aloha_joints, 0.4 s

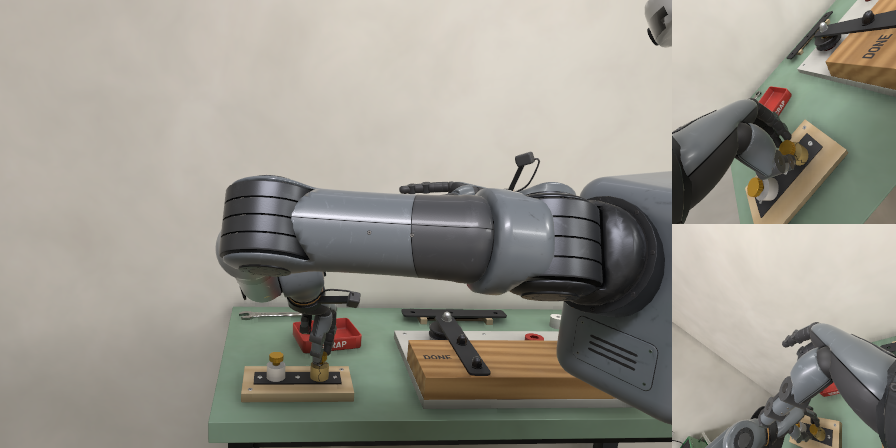R joints 23 27 -48 138 -13 -62 129, 483 66 357, 37 92 -16, 93 -37 0, 71, tips 17 -13 122, 29 105 124, 6 44 75, -13 40 67. L joints 67 80 -91 97 -69 25 152, 555 206 73, 2 0 -100, -72 69 -1, 22, tips 16 -28 123, 25 -67 125, 6 -66 125, -14 -43 56. Torso joints 700. Base. Camera -294 729 571, 82 -52 -25, -53 -85 5
[1.167, 1.389, -1.587, 1.689, -1.212, 0.431, 2.655, 0.22, 0.016, -0.028, 0.123, 0.025, -0.067, 0.125, 0.006, -0.066, 0.125, -0.014, -0.043, 0.056, 0.409, 0.476, -0.833, 2.411, -0.235, -1.076, 2.257, 0.74, 0.017, -0.013, 0.122, 0.029, 0.105, 0.124, 0.006, 0.044, 0.075, -0.013, 0.040, 0.067, 0.700, 0.000, 0.000, 0.000]

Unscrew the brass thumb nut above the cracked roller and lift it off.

[1.166, 1.389, -1.586, 1.690, -1.211, 0.432, 2.650, 0.33, 0.017, -0.023, 0.123, 0.025, -0.072, 0.124, 0.006, -0.070, 0.124, -0.014, -0.042, 0.062, 0.409, 0.475, -0.833, 2.411, -0.235, -1.076, 2.256, 0.74, 0.017, -0.013, 0.122, 0.029, 0.105, 0.123, 0.006, 0.043, 0.075, -0.013, 0.040, 0.067, 0.700, 0.000, 0.000, 0.000]
